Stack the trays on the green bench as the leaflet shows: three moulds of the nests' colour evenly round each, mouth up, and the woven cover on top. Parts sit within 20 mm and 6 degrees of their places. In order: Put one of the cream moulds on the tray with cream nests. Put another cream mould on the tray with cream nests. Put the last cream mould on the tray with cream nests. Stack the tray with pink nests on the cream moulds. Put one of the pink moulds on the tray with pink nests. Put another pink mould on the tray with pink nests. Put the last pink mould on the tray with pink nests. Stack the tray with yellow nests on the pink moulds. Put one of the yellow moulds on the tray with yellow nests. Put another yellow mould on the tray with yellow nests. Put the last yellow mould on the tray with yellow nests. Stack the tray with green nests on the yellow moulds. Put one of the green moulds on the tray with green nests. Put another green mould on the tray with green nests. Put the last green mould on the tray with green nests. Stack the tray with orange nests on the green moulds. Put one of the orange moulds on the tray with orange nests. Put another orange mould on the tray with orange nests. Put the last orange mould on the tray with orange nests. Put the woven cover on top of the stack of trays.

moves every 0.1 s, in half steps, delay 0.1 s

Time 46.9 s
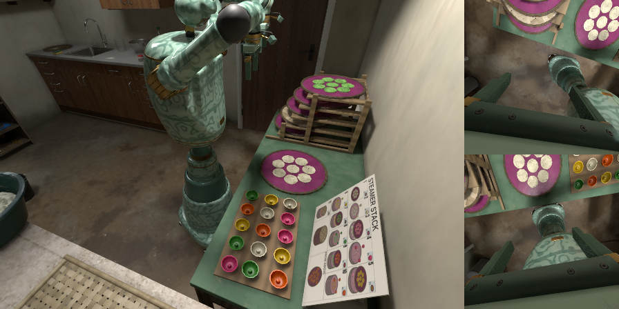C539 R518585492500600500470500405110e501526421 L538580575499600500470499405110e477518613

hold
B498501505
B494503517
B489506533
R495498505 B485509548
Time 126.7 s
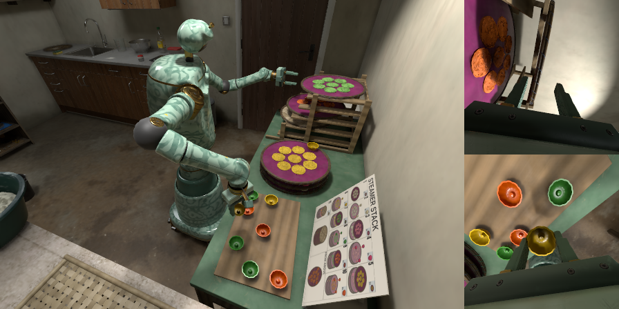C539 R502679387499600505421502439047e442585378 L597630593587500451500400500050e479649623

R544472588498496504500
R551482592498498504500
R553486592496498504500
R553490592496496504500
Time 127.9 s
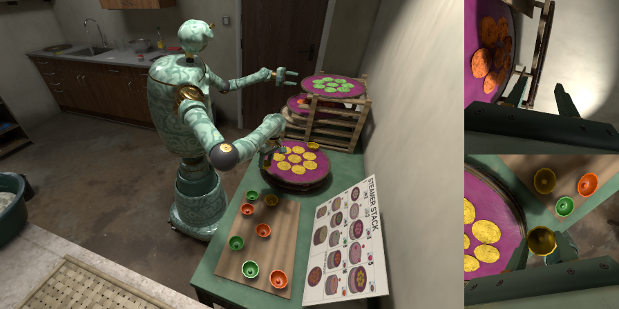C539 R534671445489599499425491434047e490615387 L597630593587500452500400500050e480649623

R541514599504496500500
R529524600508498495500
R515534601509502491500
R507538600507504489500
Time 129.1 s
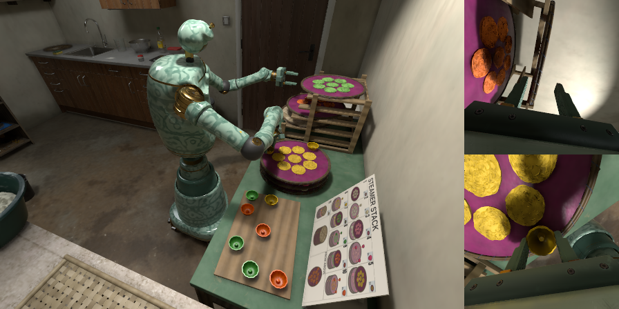C539 R543685488497600504423500436047e515631419 L597630593587500451500400500050e480649623

hold
hold
hold
R498500498
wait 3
R500510500
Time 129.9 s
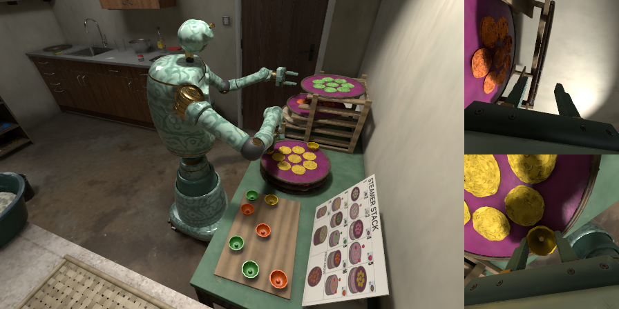C539 R543685488497600504423500436047e515631419 L597630593587500451500400500050e480649623

R498520500
R498518502
R500510500500500500523
R500508500
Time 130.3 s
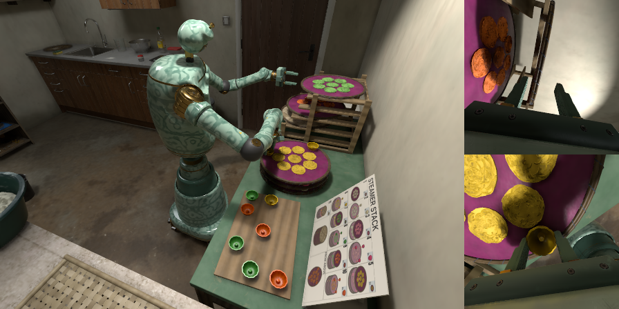C539 R543688488497600504423500436052e515632419 L597630593587500451500400500050e480649623

hold
hold
R500494500
R500474500
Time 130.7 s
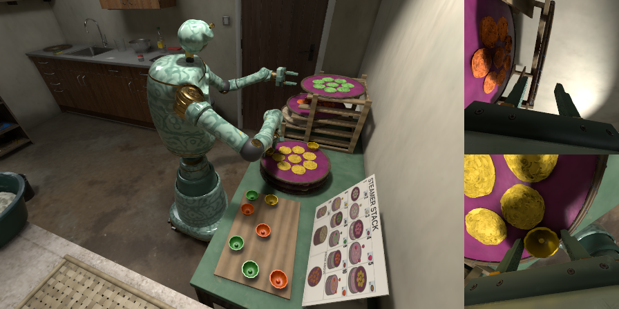C539 R543689488497600504423500436070e515633419 L597630593587500451500400500050e480649623

R500456496
R498458478502500500500
R498470454504498500500
R497482428504498500500
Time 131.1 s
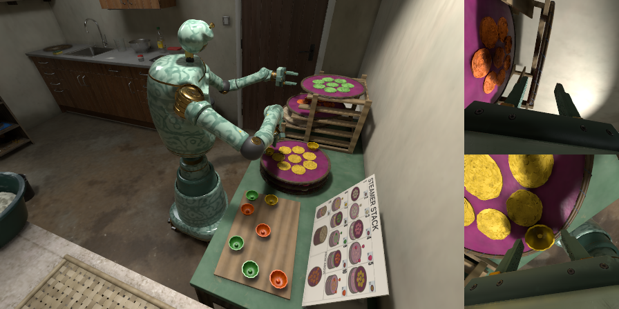C539 R543682485497600505423501436070e515629417 L597630594587500451500400500050e480649623

R498490408504498500500
R495498400e443486427
R493504400
R493510400498500500500
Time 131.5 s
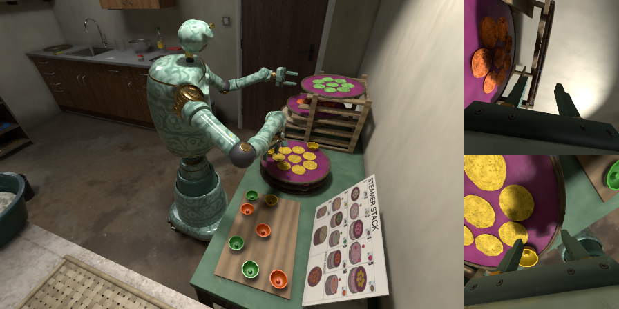C539 R543680466498600508424503435070e505625402 L597630593587500451500400500050e480649623

R493512398498498500500
R489514399496498500500
R489516401
R489522401496498498500
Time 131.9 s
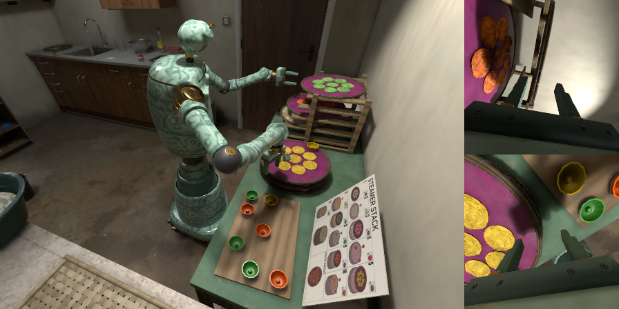C539 R541683444498600506425502434070e493620390 L597630593587500451500400500050e480649623

R489526403494496499500
R492536408492496497500
R495544420491498495500
R497544444491498495500
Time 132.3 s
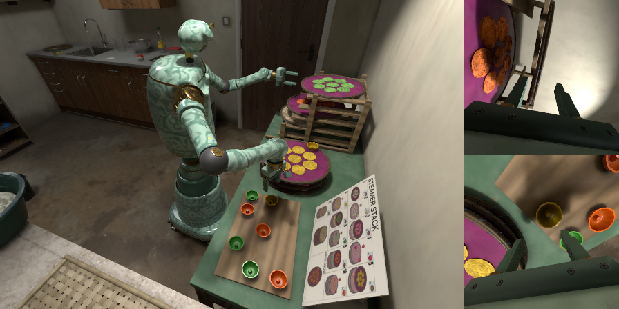C539 R540691424500600502426501433070e482616383 L597630593587500451500400500050e480649623

R499540470494498497500
R501524490496500498500
R500508498
hold
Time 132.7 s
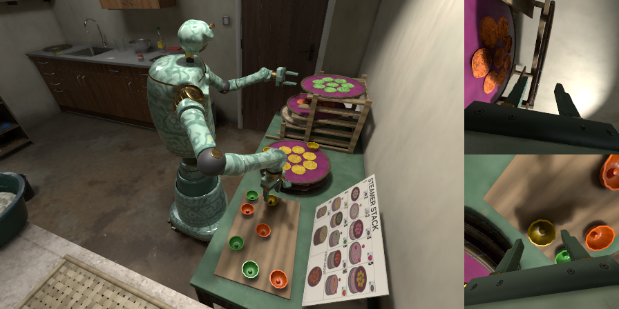C539 R540698418501600498426500432070e480616383 L597630593587500451500400500050e480649623

hold
R498508498 L515500491
R498518498 L532502481
R500526498 L542502476
R500526498500500498500 L542504476
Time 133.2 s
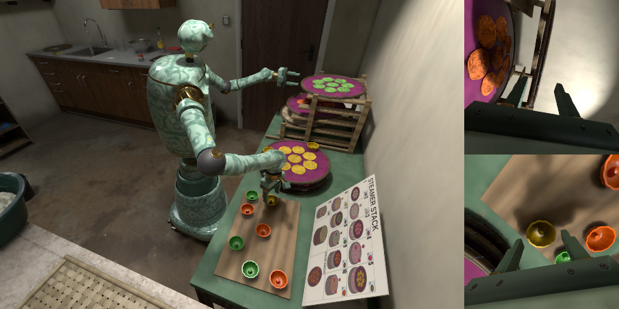C539 R539700418502600498426500432070e480617383 L601630592587500451500400500050e483649621

R498524498 L540502478
R498518498 L534500481
R498514500 L521500488
R498510500 L510500495
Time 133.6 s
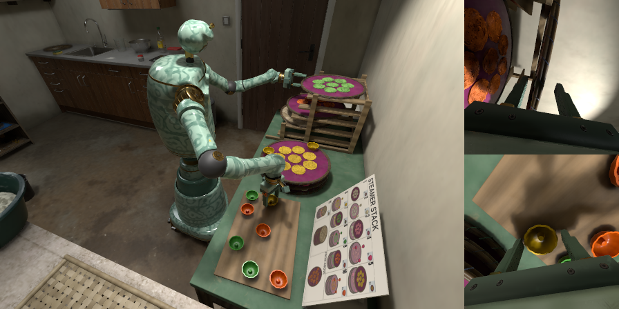C539 R539705417502600498426500432070e481619384 L609631587587500451500400500050e491647614

L502500500
R500500500
hold
R500498500500500500470 L500500500500500500460
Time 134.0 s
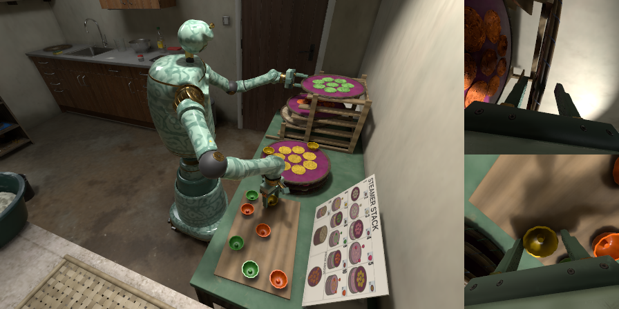C539 R539706417502600498426500432070e481620384 L611631586587500451500400500050e492647613

L498500500500500500460
L498498500500500500461
R498500500
hold
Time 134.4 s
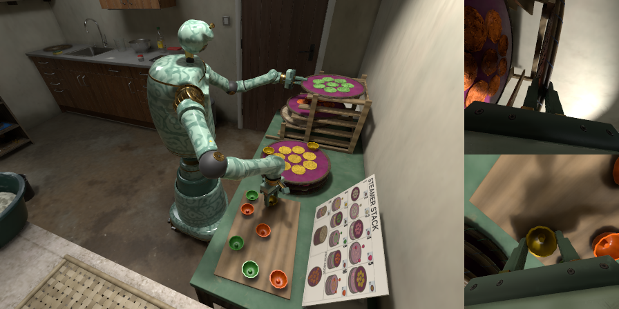C539 R539706417502600498426500432050e481620384 L611632586587500451500400500013e492647613

hold
R500496500500500500490 L498494500500500498500
R502480502500498500490 L494486503500500496500
R508460503 L490476503497500494500
R527440506500496502500 L482472506
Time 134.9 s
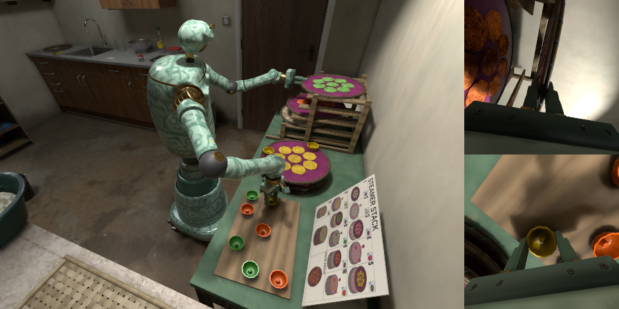C539 R540705417502600498427500432048e481619384 L611631586587501451501400500013e492646614

R547430510500492504500 L474478506
R564432518500492504500 L471484509497502494500
R573438527498492504500 L467486507
R578446535 L454476504498506496500
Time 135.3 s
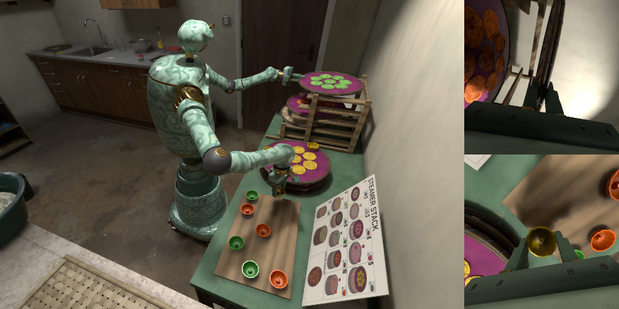C539 R549691420500600498430499429048e486617386 L606627588587500451500400500013e489647618

R580456543 L441466495498514496500
R581466551500498498500 L430452484498522496500
R582476557 L426446477498524496500
R579492555502498496500 L429450472498524496500
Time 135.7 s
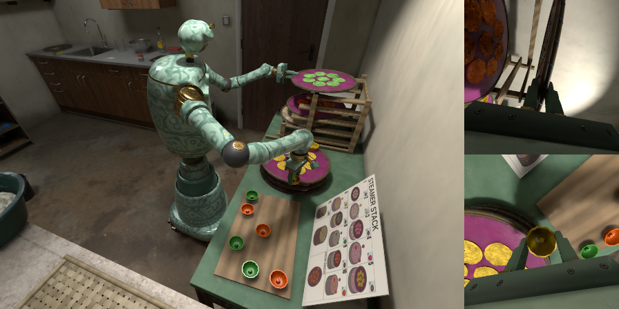C539 R566681429499600497432497427048e502618396 L594621587581499442500400501013e482646625

R573508550501496494500 L437460472498522496500
R549526534499496494500 L452468476498516496500
R528534520 L464476481498510496500
R511524507 L479486488498506496500
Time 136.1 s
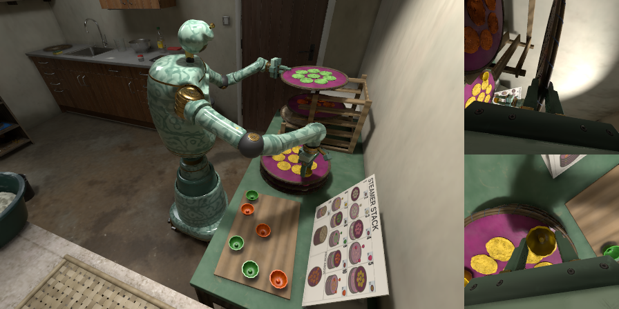C539 R581682439501600498434499425048e514620409 L581613582571500430500400501013e477643631

hold
hold
L500496500495500494500
hold
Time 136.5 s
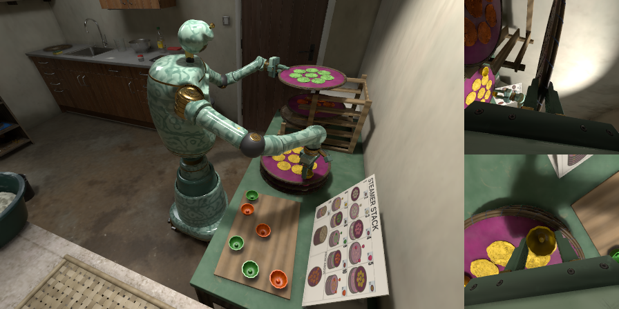C539 R582685440502600498434500425048e515621411 L579612580569500428500400500013e476642631

L498496498496500496500
hold
R498500500
R498510500 L498496500
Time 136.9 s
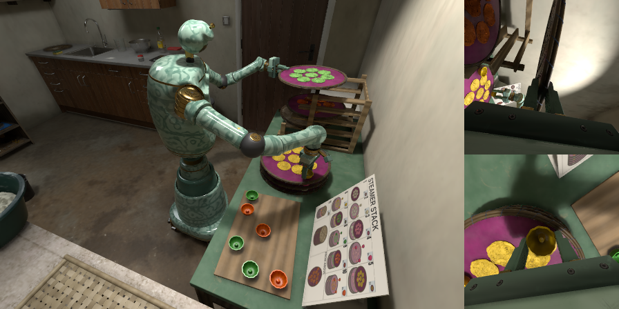C539 R582685440502600498434500425048e515621411 L579612580569498428499400501013e476643631

R500520500 L498496500496500496500
R500518500
R498510498500500498521
R498506498 L498494500498500496500
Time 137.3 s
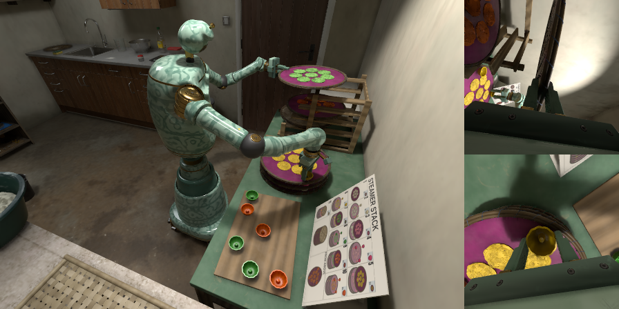C539 R583688440502600498434500425048e515623412 L579612580569498428499400502013e476643631

hold
hold
R498494500 L496496498
R498474500 L485492491498504496500
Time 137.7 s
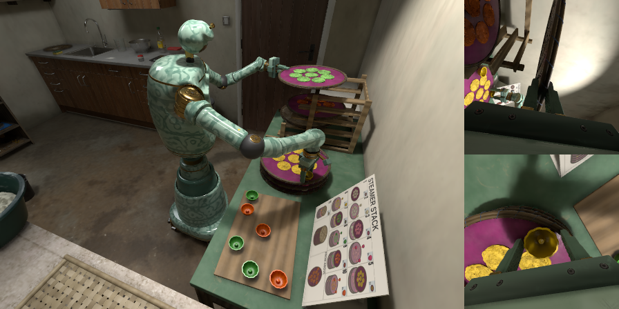C539 R582689440503600498434500425069e514623412 L579612580569498428498400502013e476643631

R496456496 L472488482498510496500
R488458481498500502500 L453484470496516496500
R476472460496500504500 L438484460496520498500
R458480436494502503500 L423490445498524498500e480506504
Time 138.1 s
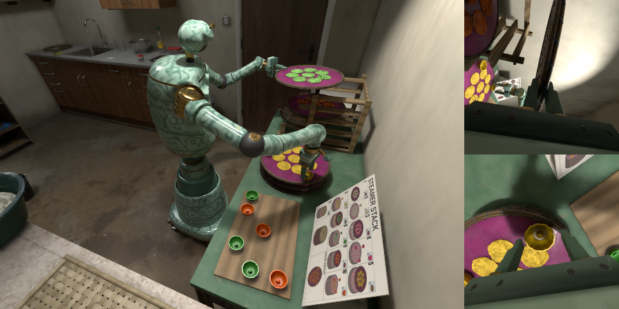C539 R582683438502600497434499425069e514620409 L573610577564497423498400502013e474643632

R443482421494502501500 L413498432498528496500e478512500
R432484414496502498500 L409508424498528496500e477520494
R428486414495502494500 L413520424498528498500e477526490
R428486416495502494500 L419532423498524498500e478532482
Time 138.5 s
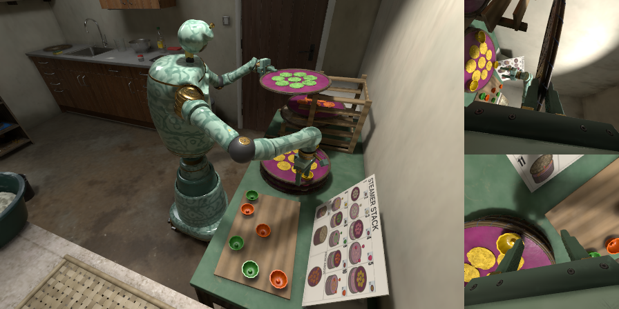C539 R571679423502600493433496426069e503616396 L556610564547497412498400502013e469645633

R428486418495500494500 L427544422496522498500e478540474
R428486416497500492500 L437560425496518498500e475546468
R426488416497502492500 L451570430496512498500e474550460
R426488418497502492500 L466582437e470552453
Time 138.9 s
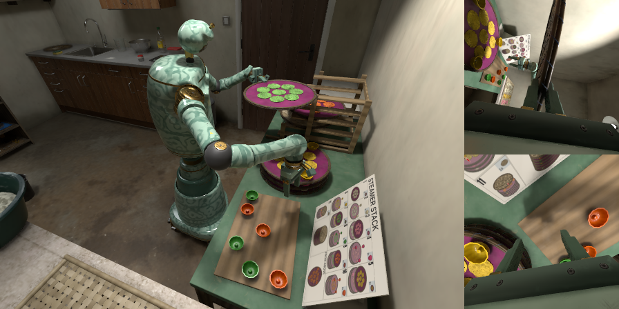C539 R556676404508599490433498426069e484610383 L541620548532497405498400502013e464652629

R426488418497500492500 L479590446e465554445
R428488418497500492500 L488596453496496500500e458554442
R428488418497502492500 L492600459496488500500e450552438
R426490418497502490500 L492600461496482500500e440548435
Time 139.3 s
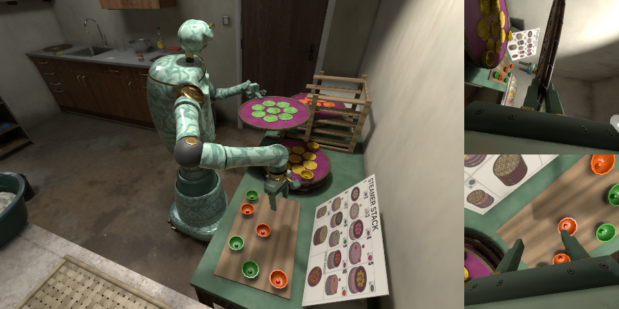C539 R540674387514598488432501427069e464600377 L536640536532497405498400503013e457663619

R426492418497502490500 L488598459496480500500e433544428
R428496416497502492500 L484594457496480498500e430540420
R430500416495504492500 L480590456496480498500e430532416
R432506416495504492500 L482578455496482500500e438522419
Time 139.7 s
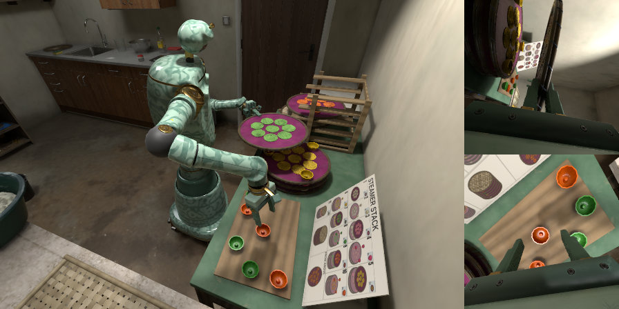C539 R525673369521597486431504428069e447589377 L534661527546497411497400502013e443672605

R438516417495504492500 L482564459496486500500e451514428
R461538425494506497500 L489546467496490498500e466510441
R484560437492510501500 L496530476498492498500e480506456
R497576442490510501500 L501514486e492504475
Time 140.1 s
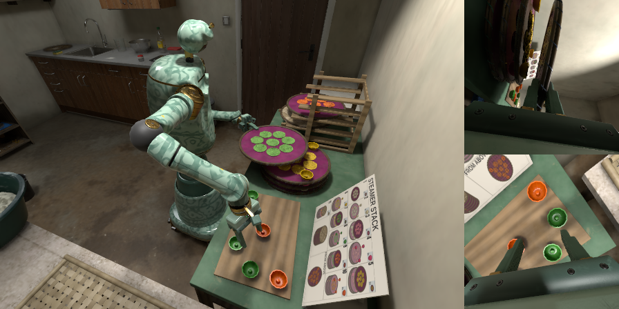C539 R513677351525595481429505430069e439587378 L530676519557497418497400502013e432675590

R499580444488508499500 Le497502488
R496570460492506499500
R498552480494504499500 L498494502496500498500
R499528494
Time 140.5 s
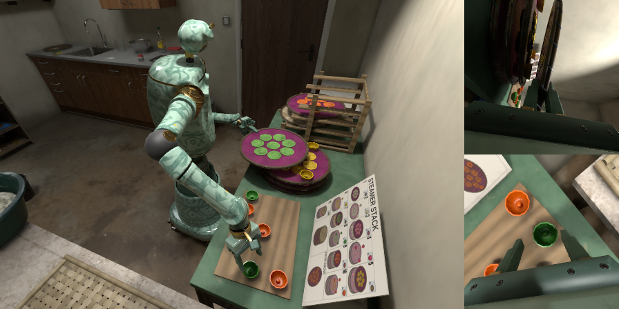C539 R512694340524594474425501434069e448594376 L530679517558497419498400502013e431676587

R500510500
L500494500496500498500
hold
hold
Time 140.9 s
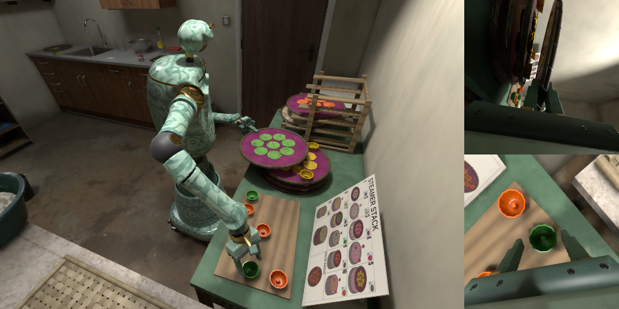C539 R512697339524593472424500435069e450596376 L530678517558497419498400502013e431676587

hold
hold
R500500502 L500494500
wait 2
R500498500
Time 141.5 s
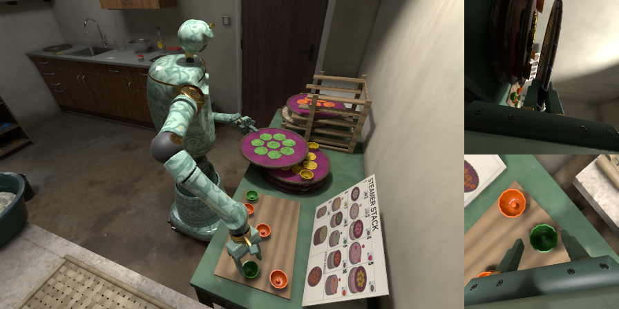C539 R513698339524593472424500435069e451596376 L531678517558497419498400502013e431676587

hold
R500502500 L510496495e509504491
R500508500 L531496485e531506483
R500514498 L554496475e552508473
R498518496 L571496465498500498500e569508464
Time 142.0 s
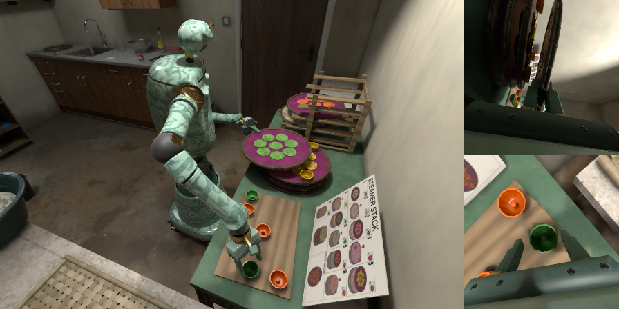C539 R513699339524593472424500435069e451596376 L535678515558497419498400502013e434676586

R498520498 L579498463498500500500e577506459
R500518498 L581498462e578500457
R498516498 L569504468e567496460
R498514500 L548514477498500498500e545494466
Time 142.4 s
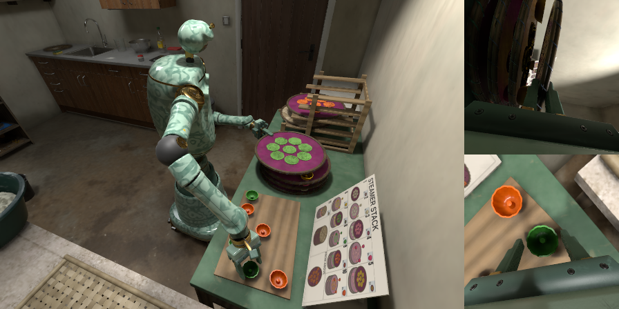C539 R513703338524593472424500435069e454598376 L552679507558498419499400501013e451677579

R500510502 L527518487498500500500e524496474
R498508500 L512512495e508498483
R498506500 L502504498e501500490
L500498500e497500494
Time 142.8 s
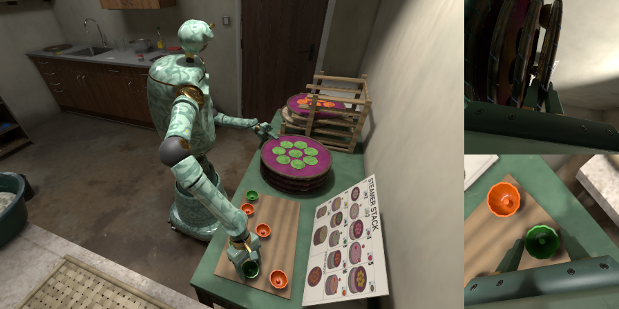C539 R513706338524593472424500435069e455600376 L557683504558499419500400501013e458676574

Le497500494
hold
R500498500500500500470 L498496500500500500513
hold
hold
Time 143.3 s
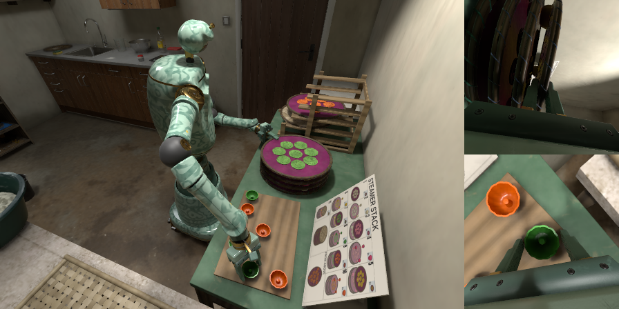C539 R513706338524593472424500435069e456600376 L557683504558500419500400500027e458676575

hold
R498488502502500500490 L495500509
R498464502502498500490 L484500522
R492436503500498500490 L473500537
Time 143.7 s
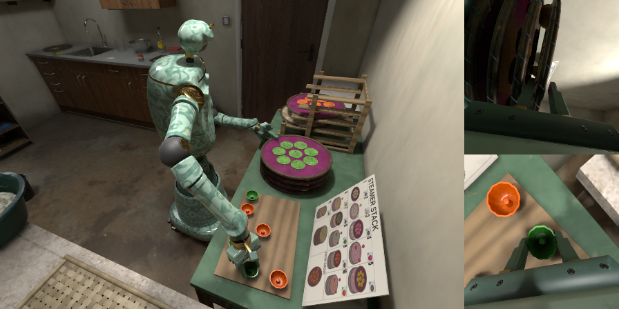C539 R513705338524593473424500435049e455599376 L557683505558500419500400501026e458676575

R486410503500498498490 L466498545e460504526
R481398512502494496500 L463498556
R478398526504490496500 L464500564500498502500
R488410549506486495500 L477498578500496504500
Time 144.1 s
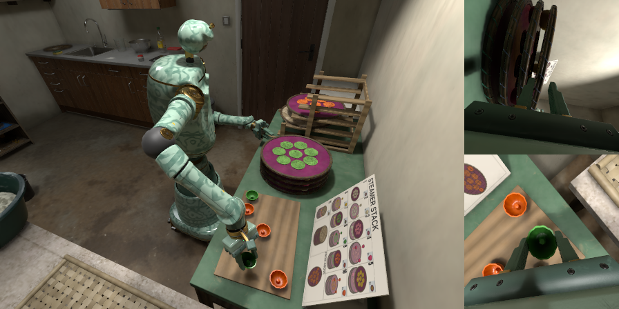C539 R510688339526593473426501433049e443590377 L550683514558500419500400500026e450677581

R509430574506482497500 L495494595498492504500
R532452589506482499500 L512486605498490502500
R549470596504482502500e506496499 L522476606500488500500
R559480599504484502500e521510492 L530466604502488496523
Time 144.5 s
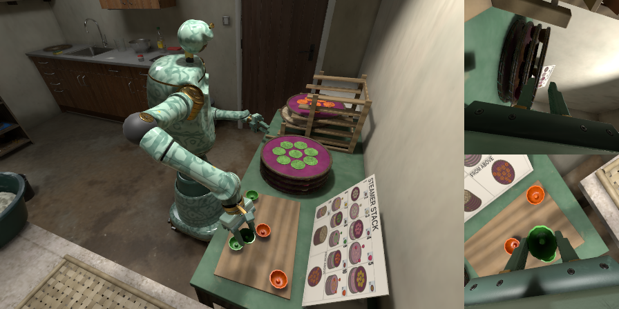C539 R511672353530593480434505425049e435581380 L548682534563501422503400501026e444676593

R563486597504486502500e535516489 L531462602501486494500
R565490594502486502500 L535462601499486492500
R567492592502486502500 L537462599499484494500
R569494592502488504500 L541464601500482496500
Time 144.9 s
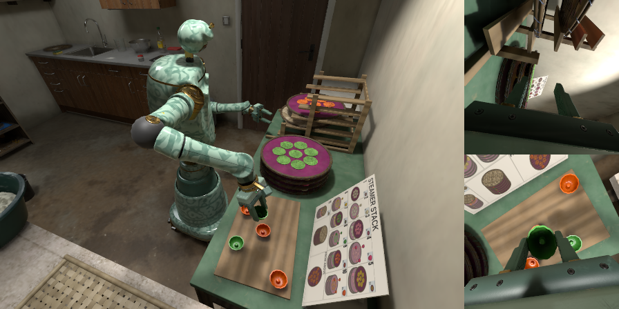C539 R524668374531594485443506418049e441584378 L555675556570500428499400500049e445673602

R569494590502488504500 L543466600500482496500
R571496590502488502500 L547470600500480498500
R573498590502488502500 L551476600500478500500
R571498590502490504500 L553480598498478502500
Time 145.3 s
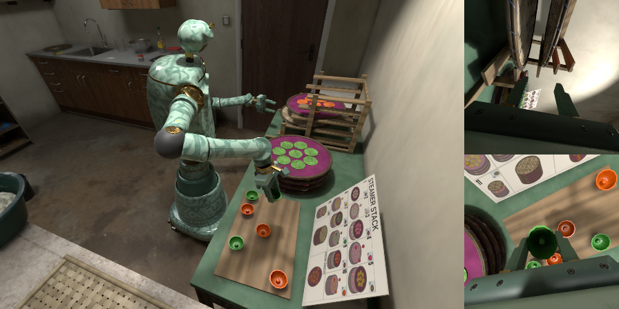C539 R539667394530595489450506414049e456593376 L565668578579498438497400500049e449670609

R570498588504490504500 L555484593498480504500
R570498588504488502500 L553488575500484504500
R572500588502488502500e596550535 L546492546500488502500
R573500590502490502500 L534496521500492502500
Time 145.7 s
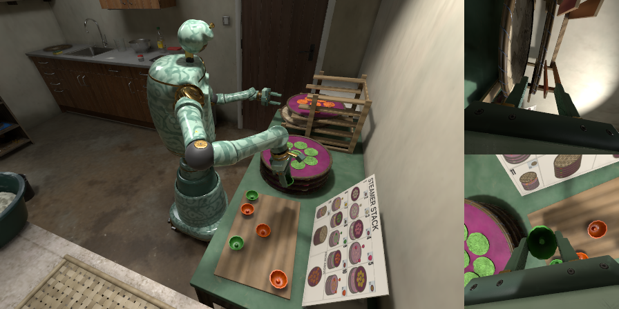C539 R554667413528596494457507410049e475607380 L576664597586500449499400500049e458666613

R571500590502490502500
R568502588504492502500
R568502588504492502500
R571504590504492502500
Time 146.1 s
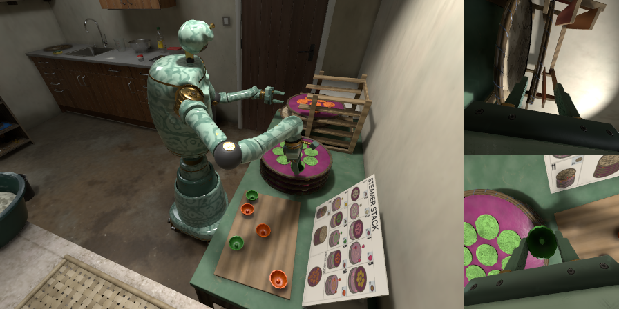C539 R569667433526597498464508407049e496615390 L581664599588500452500400500049e461665614

R571506590504492502500e579500575
R567508592504492502500e571496578 L500498500
R563508593504492498500e563494579
R557514595504492496500e556498581
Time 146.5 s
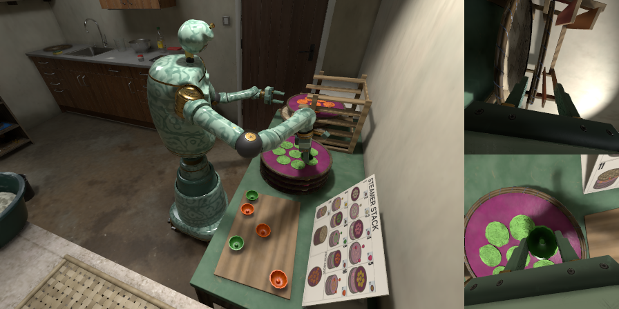C539 R584668452523597502469509405049e513616407 L581664599588500453500400500049e461665614

R553514598499490492500
R549516600495486488500e542498588
R546516602493482487500e539494593
R543516600489482487500e533488599
